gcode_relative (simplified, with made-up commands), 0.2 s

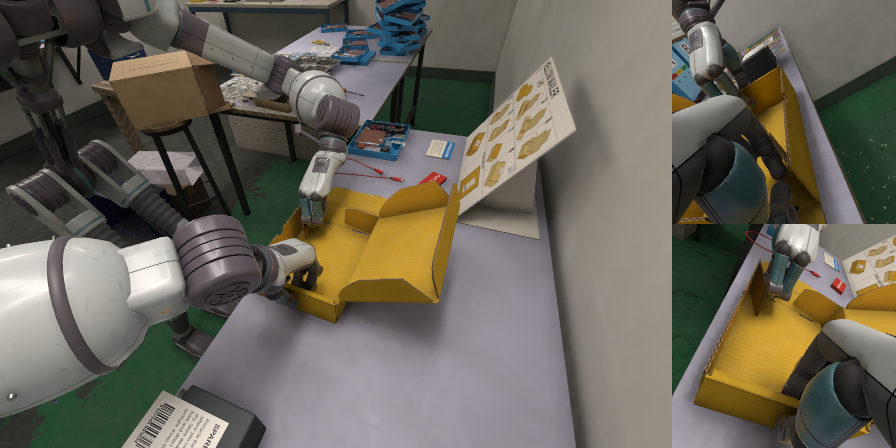R 667 -153 41, -1 -4 -100, 25 97 -4, 3, tips 15 44 151, 26 66 152, 6 71 152. L 619 63 21, 1 -16 -99, -10 98 -16, 0, tips 24 -46 133, 27 -70 135, 9 -54 93. Base. Camera 878 -413 533, -29 66 -70, 93 36 -5

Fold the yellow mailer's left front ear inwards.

T1 G91 G1 X0.0 Y0.0 Z0.0 A0.0 B0.0 C0.0 S0.3
T2 G91 G1 X3.9 Y4.4 Z20.9 A0.0 B0.0 C0.0 S2.8
T2 M100 (thumb) 0.1 5.6 -0.4
T2 M100 (index) 0.0 -5.1 0.0
